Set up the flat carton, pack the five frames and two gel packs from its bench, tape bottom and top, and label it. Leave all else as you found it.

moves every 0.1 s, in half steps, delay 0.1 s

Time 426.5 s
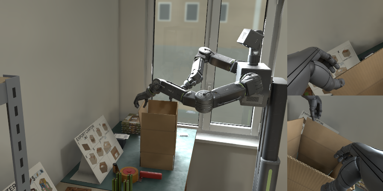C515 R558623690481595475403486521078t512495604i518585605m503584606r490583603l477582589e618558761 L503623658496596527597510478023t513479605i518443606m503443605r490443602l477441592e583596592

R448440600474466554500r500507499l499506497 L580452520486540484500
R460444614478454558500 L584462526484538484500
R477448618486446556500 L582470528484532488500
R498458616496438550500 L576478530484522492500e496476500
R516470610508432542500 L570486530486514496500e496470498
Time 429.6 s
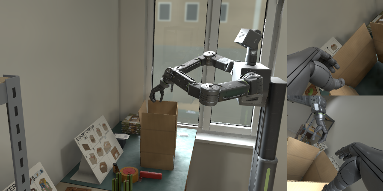C515 R541613713479582447443446439081t512489603i518589604m503590606r490590602l476588586e619568784 L523617650506600508594497465023t513479605i518443606m503443605r490443602l477441592e587587576

B526501563
B521500553
B515500538
B508500520
hold
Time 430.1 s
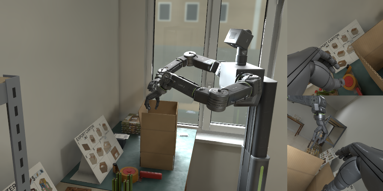C515 R523613686490582444455446429081t512489603i518589604m503590606r490590602l476588586e591567774 L517617621505599509599497484023t513479605i518443606m503443605r490443602l477441592e594586562

hold
hold
hold
hold
hold
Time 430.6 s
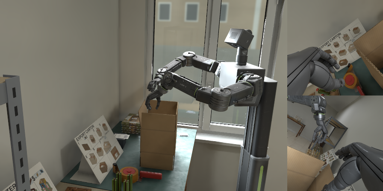C515 R524612687490582444455446429081t512489603i518589604m503590606r490590602l476588586e591568774 L518617622504600509599497484023t513479605i518443606m503443605r490443602l477441592e594587563

hold
hold
R506498502 L506498502
R506506514506492502500 L510502508498502502500
R506514528514484504500 L516506516496504504500
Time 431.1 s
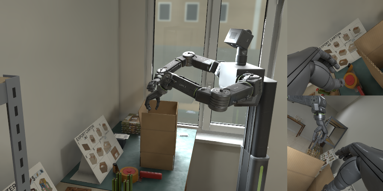C515 R524613686490582444456446429081t512489603i518589604m503590606r490590602l476588586e591567774 L518617621504600509599497484023t513479605i518443606m503443605r490443602l477441592e594587563

R506526546526476506500 L528514524494508506500
R508536560536470508500 L540520532492512506500
R508540570544470508500e496482492 L552526536492520508500
R504540574548474506500e496486492 L560528538492528510500
R500534568544482502500e496494494 L558526532494530510500
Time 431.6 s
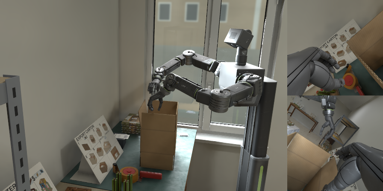C515 R525619697494591460471460413081t512489603i518589604m503590606r490590602l476588586e591564773 L523621627501600504597500477023t513479605i518443606m503443605r490443602l477441592e595589561

R498526556538490500500e496494494 L550524526496528508500
R498514536526496500500e496498496 L536516516498520504500
hold
hold
hold
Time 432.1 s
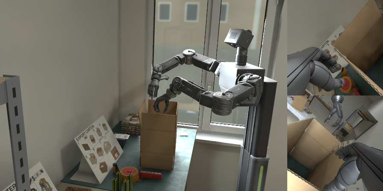C515 R524623706495597478477478405081t512489603i518589604m503590606r490590602l476588586e591564773 L531624631497600501593504462023t513479605i518443606m503443605r490443602l477441592e597590559

R504498500
hold
R504500498 L502502500
R504510496 L502514502
R502524494500498500500 L502528504
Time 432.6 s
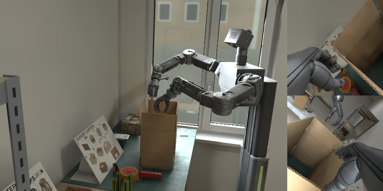C515 R524624706495598479477478405081t512489603i518589604m503590606r490590602l476588586e591564773 L531625631497600501593503462023t513479605i518443606m503443605r490443602l477441592e597591560

R502538492e488530496 L504546508
R500548488502498500500e482536492 L504558512
R498548478 L506558522498500498500
R496540464504500500500 L508548532
R494530448506500500500 L510532546498500496500
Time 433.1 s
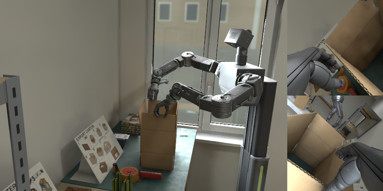C515 R523632703496598480478479405081t512489603i518589604m503590606r490590602l476588586e588569771 L531635634498600501593502462023t513479605i518443606m503443605r490443602l477441592e596595562

R492520436510500498500 L512522556498500494500
R492520430510500498500 L514518564496500490500
R490524428512500498500 L512524566496500490500
R492530432510500498500 L512534564494502488500
R492534438510500498500t502506502 L510546558494502488500i500499500
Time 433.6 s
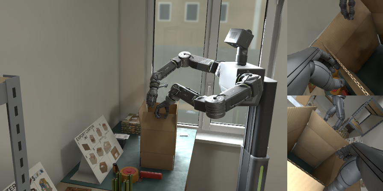C515 R521637691497599487478487403081t511484601i518589604m503590606r490590602l476588586e580567761 L533640645503600499593496462022t513479605i517445605m503443605r490443602l477441592e590598571

R496538444510500498500t502508503 L508556548494502488500e474518550
R496540452508500498500t503510504 L506566536494500486500i500497501e480520544
R498542456508500498500t503511504 L506570524496500486500i501496501
R496546462508500500500t503511504 L504568512496500488500
R498554466508500500500 L504556504496500490500i501496501
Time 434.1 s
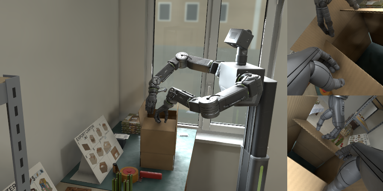C515 R520644682499600493478493403081t512488603i518589604m503590606r490590602l476588586e573568751 L534651653512599495592487462022t513479605i518444605m503443605r490443602l477441592e586602579

R498562470510500498500t502509503 L502538500i501496501
R498564474510500498500 L502516498498500496500
R500560478508500498500 L504492496i500497501
R500542484t502507502 L508452492e492462492
R502524492502502500500 L510416490e486422484
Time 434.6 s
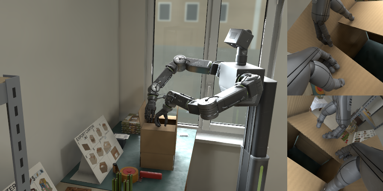C515 R519656678500600500478500402081t513491604i518589604m503590605r490590602l476588586e570573743 L534653653515599494591484462023t513479605i518442606m503443605r490443602l477441592e586602580

L514388488i499500500e484396482
Rt501504501 L518380490i499502499e490382478
L522386492504496500500e498394478
Rt501503501e498510498 L528400498508492500500e504406480
Rm500499500 L538418506514488502500e510436478
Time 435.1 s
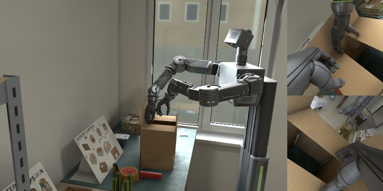C515 R519657678500600500477500403081t513492604i518589604m503590605r490590602l476588586e569573742 L537632651514599496592485463023t513479605i517443605m503443605r490443602l477441592e584582575

Rt501502501 L546438514520486504500e512462480
L556460522526482506500
L564478530532478506500
Rt501502500 L570492536536474508500
Rt501501500 L572500538536474508500
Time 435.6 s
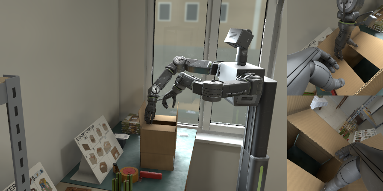C515 R519657677500600500477500403081t513491604i518589604m503590605r490590602l476588586e569573742 L548624657509599514596495474023t513479605i517443605m503443605r490443602l477441592e587579571

L564504534532476508500
L552504528526482506500
Rt501500500 L534502520518488504500
hold
hold
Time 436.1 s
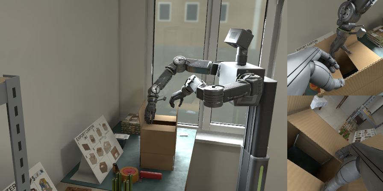C515 R519657677500600500477500403081t513491603i518589604m503590605r490590602l476588586e569573742 L556625662503595531599502485023t513479605i517443605m503443605r490443602l477441592e588585570

Rt501500500
Rt501498499m501500501
Rt500497499
Rt500495498 L502504498
R502502498t500495498 L504520496
R502502496 L504540494e506518492
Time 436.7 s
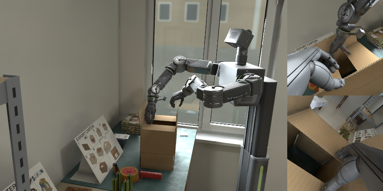C515 R519657677500600500477500403081t513489602i518589604m503589606r490590602l476588586e569573742 L557625662503595531599502486023t513479605i517443605m503443605r490443602l477441592e588586569

R502502494 L504554492
R502502494t501499499 L504558490500502502500
Rm500502499 L504544492
hold
Rt501500500 L502510498500500500500
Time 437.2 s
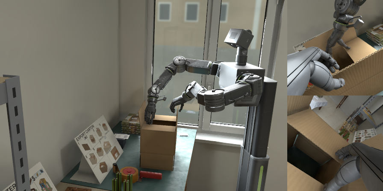C515 R519657676500600500477500403081t512485600i518589604m504588606r490590602l476588586e569574741 L557635661502595531599503485023t513479605i517443605m503443605r490443602l477441592e590591568

R502500500
Rm500502500
Rm499502500
Rt500500501 Lt500496500i500502500m500502500r500502500l499502500
Lt500494500i500504500m500505500r500504500l499505500
hold
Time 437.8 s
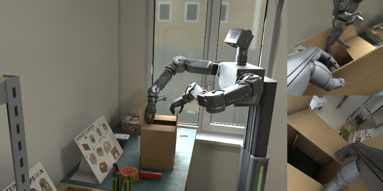C515 R519657676500600500477500403081t512484600i518589604m503590605r490590602l476588586e569574741 L557635661502595531599503485018t513476605i517445605m503445605r490444602l477443592e590591568

Lt500495500i500504500m500505500r500504500l500505500
Rt501502500 Lt500495500i500504500m500505500r500504500l500506500
Lt500495500i500504500m500505500r500504500l500506500
Lt500495500i500505500m500505500r500504500l500506500
Lt500494500i500505500m500505500r500504500l500506500
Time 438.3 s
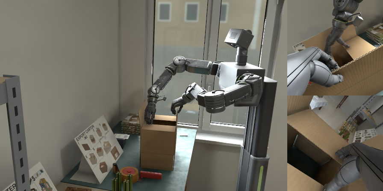C515 R519657676500600500477500403081t512484600i518589604m503590605r490590602l476588586e569574741 L557635661502595531599503485005t513469605i517451605m503453605r490450602l476451592e590591568

Rm500501500 Lt500500499i500505500m500505500r500504500
Li500505500m500502500r500504500
Lt500495499i500503500r500506500
Lt500487497i500503499m501501499r500506500l501501500
Lt501480494i500505497m501503498l501501500
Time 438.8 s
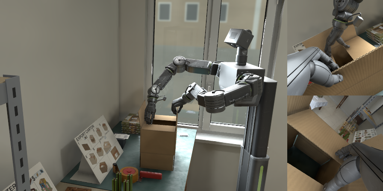C515 R519657676500600500477500403081t512485600i518589604m503590605r490590602l476588586e569574741 L557635661502595531599503485000t513469605i517456606m503455606r489456603l477455592e590591568

Lt502477491i500507496m501504498r501503499l501502499
L500500500t502479491r501505498l500502499
L488502502498496492500r501506497
Rm501500500 L476506504496494482500
L458514508494490470500
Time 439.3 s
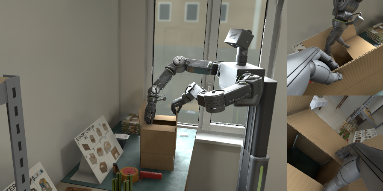C515 R519657676500600500477500403081t512485600i518589604m503590605r490590602l476588586e569574741 L556635661505595531599499486000t513467605i518456605m504456605r489456603l476456592e589590569

R502500502 L448520508492488464500
R502492502 L446524510490488462500
R502478502 L452526508490488466500i499505498
R500460502 L462524506492490472500
R500442502 L474522504494492480500t502478491
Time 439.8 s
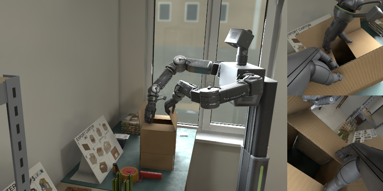C515 R519654676500600500477500403081t512485600i518589604m504591605r490590602l476588586e569572742 L547638662525593526597476492000t513468605i517457604m504456605r489457603l476455592e584589577

R498428500t501503502 L482520504494494484500l501503499
R500422500t500504503 L486522504494494486500i500504498m499502499e488498524
R498422500m499499500e512460510 L488522504494494488500
R498422502e512462510 L488524502494494488500i500506498m500504498r501504499l500502499
R492424504e512468510 L488526504494496488500
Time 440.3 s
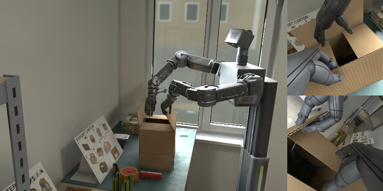C515 R519640676500600500477500403081t513490603i518589604m503590605r490590602l476588586e571563743 L544639663533591525594467496000t513469605i518458604m503457605r489457603l477454592e582587581

R486428510 L488528504494496490500i499505498e490500524
R476438520 L490526502496496492500e492496518
R464448530500498500500 L494518502496496494500l501503499e492486516
R448462546 L498514500i500506497r501505498
R432474560500496500500 L500512500496496498500
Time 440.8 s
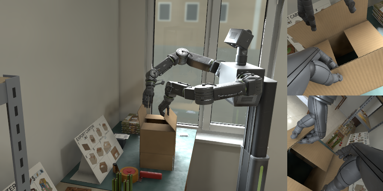C515 R513628680500600500478500403081t513490603i518589604m503589605r490590602l476588586e573560745 L541642663539589523592461498000t513469605i517457604m504457605r489456603l477452592e580586585

R422488570500496500500 L502510500
R418502570500496500500
R434520558 L502510500498498500500
R456534544
R484546526 L504508500
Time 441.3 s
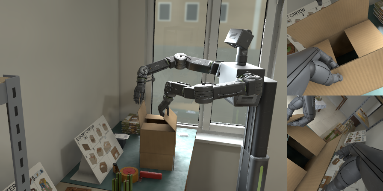C515 R499629692501600500480500402081t513489603i518589604m503589605r490590602l476588586e569569741 L541642663539589523592460498000t513469605i518457604m504457605r489456603l477452592e580585585

R508550510
R530542500
R548530494
R564516490
R574508488
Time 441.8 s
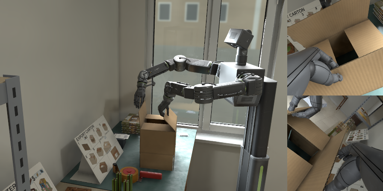C515 R504637693500600500480500402081t512489603i517589604m503589605r490590602l476588586e571571745 L541642663540589523591460498000t513469605i518457604m504457605r489456603l477452592e580585585

R578508488500498500500
R578516488
R574526488t502500500
R570536488
R562548490e510512522
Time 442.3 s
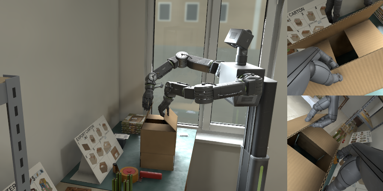C515 R518640691499600500480500402081t510490603i515590604m503589605r490590602l476588586e575566754 L541642663540589523591459498000t513469605i518457604m504457605r489456603l477452592e580586585

R554558492t504500500e504526516
R542568494i504498501
R532572496t505500500
R520568498i504498501
R512556500
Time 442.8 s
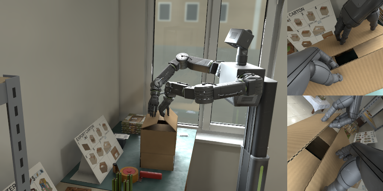C515 R525651689500600500481500402081t513489603i518590604m503589605r490590602l476588586e575571756 L541642663540589523591460498000t513469605i518457604m504457605r489456603l477452592e580586585

R508538500i502497501
Rt501500500m501500501
Rt498500500i498500500
hold
hold
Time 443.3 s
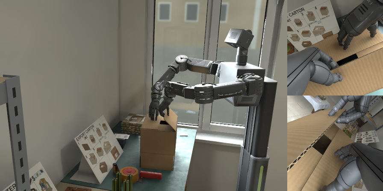C515 R526655689500600499480499402081t514489603i518589604m502590605r490590602l476588586e575573756 L541642663540589523591460498000t513469605i518457604m504457605r489456603l477452592e580586585

Ri499501500m503499501
hold
Lt502485495i499504498m500503498r501503498l501503499
Rm503499501 L498506500t500497499i500501500m500501500r500501500l500501500
L496506500t500501500i500499500m500499500r500499500l500499500
L494508500t500501500i500498500m500498500r500498500l500498500
L492510500t500501500i500497500m500497500r500497500
Rm501498501 L490510500t500501499i500497500m500497500r500497500l500497500
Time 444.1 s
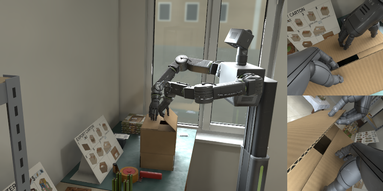C515 R526655689499600499480499402081t513489603i518588605m504591605r490590602l476588586e575573756 L540643664539589523592460499006t512473606i518455604m503455605r489454603l477450592e580586586

L490510500t500504499i500493501m500492500r500491500l501495499
L490510500500502502500t501508498i500487501m500489500r500486500l500490500
Rm501497502 L488512500498504504500t501512498i500483501m500488500r500483499l499486500
L488514502498504506500t501510497i500488500m500488500r500489499l499489500
L486516502496506508500t501507498
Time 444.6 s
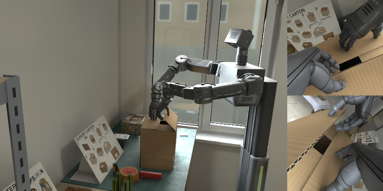C515 R526655689499600499480499402081t513489603i518588605m504590605r490590602l476588586e575573756 L538644664538590522592461498036t512488604i518438605m503441605r489437603l477436592e579587587

Rm500497501 L486518502496508512500t501502499
L484520504494510514500t501498500
L484522506494512518500t500496500
L484524506494514520500t500494501
Rm501496501 L486526506492516522500t500494501
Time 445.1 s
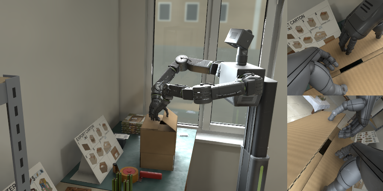C515 R526655689499600499480499402081t513489603i518588605m503590605r490590602l476588586e575573756 L534647664531594516595469493042t513491603i518437605m503437605r489436602l477434592e579587589

L488526506492518524500t500492501
L492528506490520528500t499491500
Rm500496501 L494528508488524532500t499491500
L496528508488526536500t499491500e498506508
L496528508488526536500t499491500
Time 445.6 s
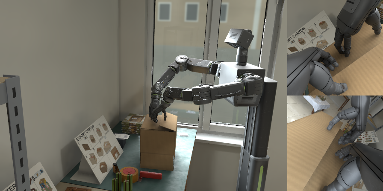C515 R526655689499600499480499402081t513489603i518588605m503591605r490590602l476588586e575573756 L531652666516599506597486481039t514488604i518437605m503436605r489436602l477434592e578589591

L498524506490522530500t498491500
Rm502495501 L500520504492518524500t498491499
hold
hold
hold
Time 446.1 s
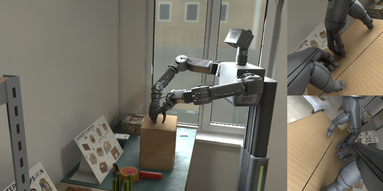C515 R526655689499600499480499402081t513489603i518588605m502590605r490590602l476588586e575573756 L531655667501600500596499471032t512482604i518437605m503437605r489436602l477434592e578590591

Lt500497500
Rm503495501 Lt500499500m500499501
Li500499501
Rm503495502 Lt500501500
Rt500507502i500498501m501494501r500497500l500499501 L502504498m500498501
R498490502t500511502i500495501m500490501r500491500l501494503 L504490498t500501500
R496470502m500488500r500494500l501492504 L508472496t501502500i500497500
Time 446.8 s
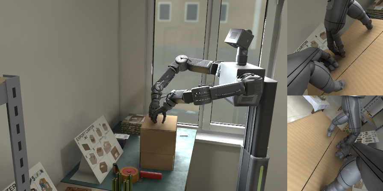C515 R526655689500600499480499402081t513494604i518586605m503589605r490587602l476586587e575573756 L531655667501600500596499471032t512481604i518437606m503437606r489436602l477434592e578589591

R490440502i500496500m500494500r500494500 L514444496i500498500
R488418502i500496500m500495500r500496500l500499501 L522422494t501503501i500500499e502452482
R488402500i500496500l500499500 L528410494t500503501i500501500
R488398500500502500500t500504500i500499500m500497500 L530404494t500503501m500502499
R482408488490510500500t499500500 L526412494t500501500
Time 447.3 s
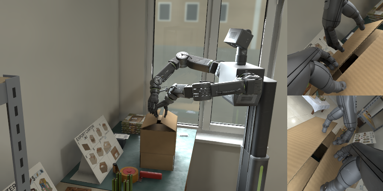C515 R524641690500600500480500402066t513501605i518579606m503579605r490580602l478578590e577565757 L534641666501600500596499471038t513486605i518436605m503435606r489436602l477434592e579581587

R474426476478520500500t500503500i500498500 L520424496500502500500m500502499
R464448466466532498500t500498500i500499500 L514444496502502498500t500499500
R454468464456542496500 L510460496
R450482470452550494500 L506474496t500499500
R448494480454554492500 L506482496
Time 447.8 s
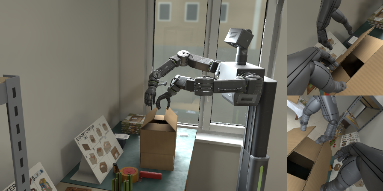C515 R516630683500598479461480410066t513500605i518579606m503578605r490580602l478577591e578566758 L536630665501600501595499470036t513485605i518436606m503437605r489436602l477434592e580576585

R456502492460550490500
R466506498468542492500
R480506502480528494500
hold
hold
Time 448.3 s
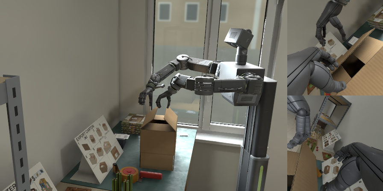C515 R509631682497592460438467429066t513500605i518579606m503578605r490580602l478577591e578572760 L536628665501600501595499470036t513485605i518436606m503437605r489436602l477434592e580575585

hold
R502500498
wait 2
B501503499
B502509498
L502498496 B503516496
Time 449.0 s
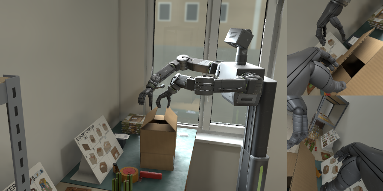C515 R509631682497591460438467429066t513500605i518579606m503578605r490580602l478577591e578573759 L536629665501600501595499470036t513485605i518436606m503437605r489436602l477434592e579575583

L502498490502500500500 B505523494
L502498490 B507530492
B508537491
B509542490
B511548488
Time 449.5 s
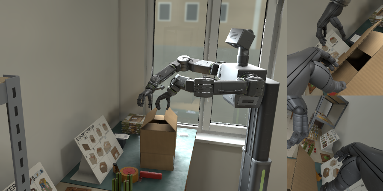C515 R507631670496591460436467431066t513500605i518579606m503578605r490580602l478577591e578573744 L534628652502600501595499468036t513485605i518436606m503437605r489436602l477434592e575575568

B513553486
B514557485
B514561485
B515564484
B516567483
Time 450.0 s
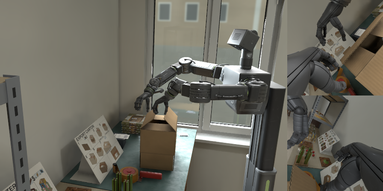C515 R503631648494591460432467434066t513500605i518579606m503578605r490580602l478577591e578573718 L529629629502600501593499463036t513485605i518436606m503437605r489436602l477434592e565575542

B517569482
R502498498 B517571482
B517571482
B516571482
B516570482
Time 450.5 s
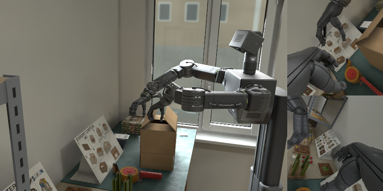C515 R496631621491591461428467439066t513500605i518579606m503578605r490580602l478577591e575573685 L520628600502600501590499456036t513485605i518436606m503437605r489436602l477434592e550575511

B516569482
B516566483
B515563484
B514560485
B513556486
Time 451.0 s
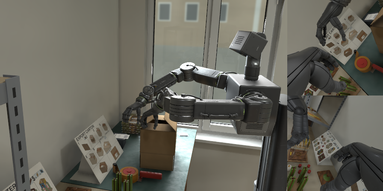C515 R487631596489592461424467444066t513500605i518579606m503578605r490580602l478577591e571573655 L510628573502600501587499451036t513485605i518436606m503437605r489436602l477434592e535575483

B512551487
B510545488
B509540490
B508534491
B506528493
